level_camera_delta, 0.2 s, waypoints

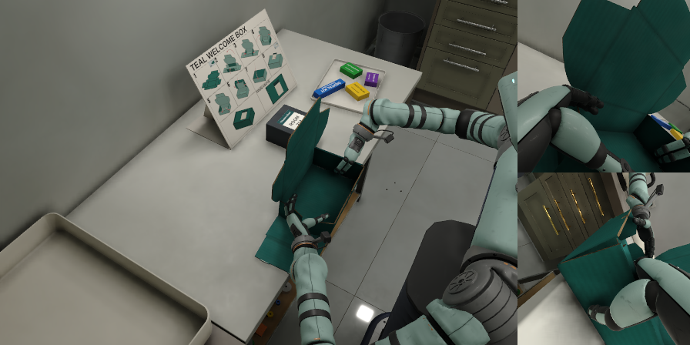R 244 989 928, -37 93 7, -46 -12 -88, 5, tips 13 33 103, 18 50 104, 4 50 105. L 134 938 741, 56 17 81, 82 7 -57, 81, tips 13 10 103, 18 -89 104, 4 -90 106. Base. Camera 1860, 0 73 68, 100 0 0

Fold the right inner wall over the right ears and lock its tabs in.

R499499501511502508495t500506499i500498500m500494497 L500500500t500500500i500500500m500500500 B500500500
